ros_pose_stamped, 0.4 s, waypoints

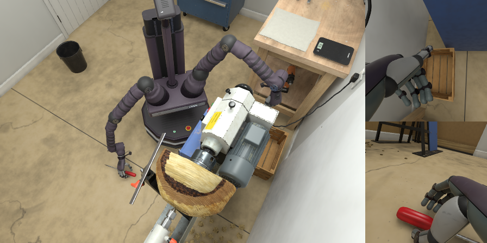R 397 -516 32, 41 29 -87, 82 -54 20, 50, tips 15 9 140, 22 74 141, 4 74 140, -12 75 136, -28 78 121. L 361 574 681, -44 6 -90, -89 7 44, 0, tips 71 -109 89, 19 -32 123, 5 -34 124, -10 -33 119, -27 -42 114. Camera 1102 -147 2053, -47 9 -88, 24 97 -3
right_pose: {position: {x: 0.3974, y: -0.5164, z: 0.0324}, orientation: {x: -0.838, y: -0.480, z: -0.258, w: 0.027}}
right_gripper: {position: 0.0500}
right_thumb: {thumb_x: 0.0153, thumb_y: 0.0095, thumb_z: 0.1395}
right_index: {index_x: 0.0215, index_y: 0.0745, index_z: 0.1407}
right_middle: {middle_x: 0.0041, middle_y: 0.0745, middle_z: 0.1401}
right_ring: {ring_x: -0.0124, ring_y: 0.0753, ring_z: 0.1360}
right_little: {little_x: -0.0276, little_y: 0.0781, little_z: 0.1211}
left_pose: {position: {x: 0.3607, y: 0.5740, z: 0.6809}, orientation: {x: 0.660, y: -0.716, z: -0.174, w: 0.146}}
left_gripper: {position: 0.0000}
left_thumb: {thumb_x: 0.0715, thumb_y: -0.1090, thumb_z: 0.0889}
left_index: {index_x: 0.0185, index_y: -0.0317, index_z: 0.1228}
left_middle: {middle_x: 0.0046, middle_y: -0.0344, middle_z: 0.1242}
left_ring: {ring_x: -0.0097, ring_y: -0.0332, ring_z: 0.1193}
left_little: {little_x: -0.0266, little_y: -0.0420, little_z: 0.1136}

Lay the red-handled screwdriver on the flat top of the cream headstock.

right_pose: {position: {x: 0.3983, y: -0.5157, z: 0.0157}, orientation: {x: -0.838, y: -0.480, z: -0.257, w: 0.027}}
right_gripper: {position: 0.0503}
right_thumb: {thumb_x: 0.0153, thumb_y: 0.0096, thumb_z: 0.1396}
right_index: {index_x: 0.0207, index_y: 0.0751, index_z: 0.1400}
right_middle: {middle_x: 0.0042, middle_y: 0.0753, middle_z: 0.1400}
right_little: {little_x: -0.0276, little_y: 0.0782, little_z: 0.1211}
left_pose: {position: {x: 0.3606, y: 0.5739, z: 0.6810}, orientation: {x: 0.660, y: -0.716, z: -0.173, w: 0.147}}
left_thumb: {thumb_x: 0.0718, thumb_y: -0.1091, thumb_z: 0.0894}
left_index: {index_x: 0.0185, index_y: -0.0313, index_z: 0.1222}
left_middle: {middle_x: 0.0046, middle_y: -0.0345, middle_z: 0.1243}
left_ring: {ring_x: -0.0099, ring_y: -0.0334, ring_z: 0.1194}
left_little: {little_x: -0.0263, little_y: -0.0418, little_z: 0.1135}
